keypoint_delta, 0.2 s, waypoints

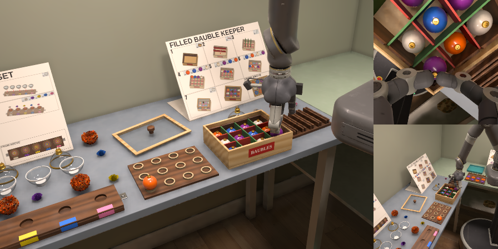R 241 578 977, 3 100 6, 36 -6 93, 2, tips 0 -15 159, 30 106 171, 0 11 160, -30 105 171. Base. Camera 1455, -3 49 87, 100 7 0

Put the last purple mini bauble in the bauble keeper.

R500506500501500504498500496t500503498i500500500m500495498r500500500 B500500500
